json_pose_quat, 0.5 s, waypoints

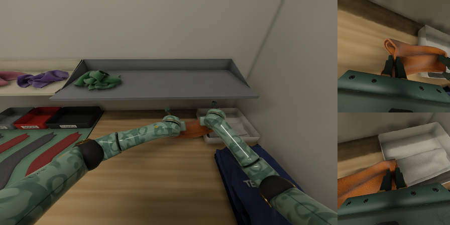R 632 -238 125, 66 -21 -72, -11 -98 19, 12. L 587 -41 124, 66 -17 -73, -4 -98 20, 8. Base. Head 0 40. Camera 141 6 610, 77 0 -64, 0 -100 0
{"right": {"position": [0.632, -0.238, 0.125], "rotation": [0.107, 0.927, -0.017, 0.358], "gripper": 0.012}, "left": {"position": [0.587, -0.041, 0.124], "rotation": [0.099, 0.931, 0.015, 0.352], "gripper": 0.008}, "base": [0.000, 0.000, 0.000], "head": [0.000, 0.699]}

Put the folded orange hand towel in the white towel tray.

{"right": {"position": [0.633, -0.243, 0.123], "rotation": [0.105, 0.928, -0.018, 0.358], "gripper": 0.006}, "left": {"position": [0.588, -0.045, 0.124], "rotation": [0.096, 0.931, 0.014, 0.351], "gripper": 0.005}, "base": [0.008, -0.095, -0.137]}
